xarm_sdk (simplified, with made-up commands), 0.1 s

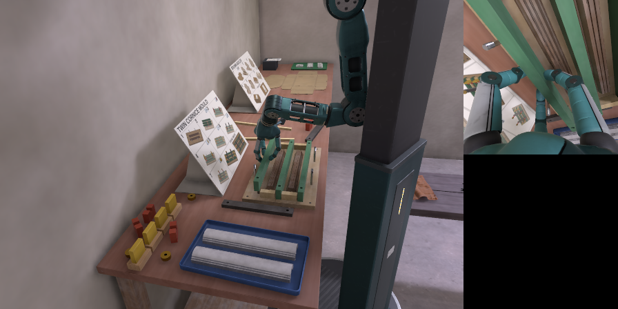R 304 99 75, 4 1 -100, -88 47 -2, 35, tips 0 -32 153, 12 7 154, -26 15 153. Base. Camera -483 917 701, 68 -56 -47, -66 -75 -8
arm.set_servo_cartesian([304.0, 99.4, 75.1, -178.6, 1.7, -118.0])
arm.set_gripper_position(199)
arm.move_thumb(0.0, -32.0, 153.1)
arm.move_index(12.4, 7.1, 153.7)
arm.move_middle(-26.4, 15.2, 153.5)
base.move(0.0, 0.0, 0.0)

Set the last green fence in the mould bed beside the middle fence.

arm.set_servo_cartesian([302.6, 98.6, 69.9, -177.8, 2.5, -118.2])
arm.set_gripper_position(110)
arm.move_thumb(0.0, -30.3, 152.8)
arm.move_index(-3.9, -2.5, 143.9)
arm.move_middle(-23.2, 13.6, 152.8)
base.move(-0.2, 0.0, 0.0)
